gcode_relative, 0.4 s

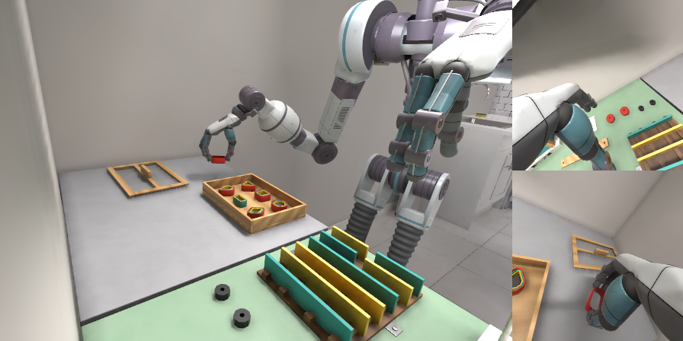R 434 -477 90, 0 -1 -100, 84 -54 0, 49, tips 22 23 153, 34 92 155, 9 92 155. L 598 280 332, 0 0 -100, -100 0 0, 119, tips 22 14 152, 30 -130 154, 6 -130 154. Base. Camera 991 404 416, -61 -72 -34, -78 63 7

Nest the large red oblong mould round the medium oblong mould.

T1 G91 G1 X10.3 Y33.4 Z-0.1 A-0.1 B0.3 C16.5 S33.9
